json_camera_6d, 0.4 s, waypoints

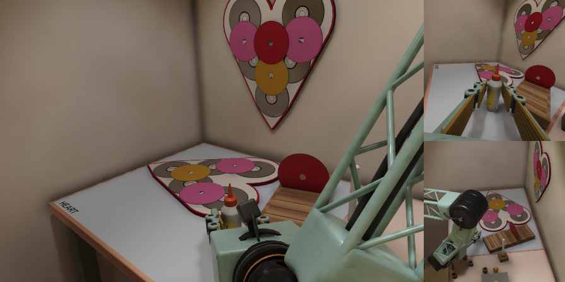R 37 146 622, -13 -6 99, 99 -10 12, 46. Camera 411, -6 -94 -32
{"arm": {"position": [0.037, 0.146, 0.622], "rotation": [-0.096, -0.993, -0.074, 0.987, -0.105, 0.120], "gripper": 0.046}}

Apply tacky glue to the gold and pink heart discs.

{"arm": {"position": [0.038, 0.146, 0.622], "rotation": [-0.100, -0.993, -0.069, 0.988, -0.107, 0.111], "gripper": 0.026}}
